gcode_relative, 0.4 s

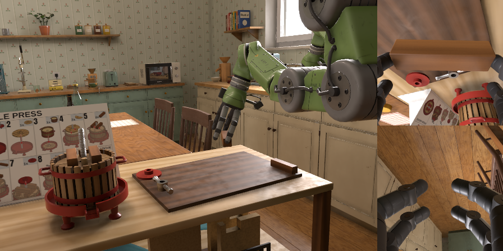R 548 -467 280, 36 -20 -91, 50 86 1, 26, tips 19 -21 146, 18 21 146, -18 21 147, -18 -21 146. L 505 88 180, 25 29 -92, -75 66 0, 103, tips 19 62 145, 18 -58 146, -18 -68 147, -18 68 146. Base. Camera -209 774 413, 77 -60 -21, -62 -78 -4

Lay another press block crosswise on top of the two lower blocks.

T1 G91 G1 X0.0 Y0.0 Z0.0 A0.0 B0.0 C0.0 S26.1
T2 G91 G1 X23.3 Y84.9 Z31.1 A-0.1 B-0.2 C-13.8 S88.7
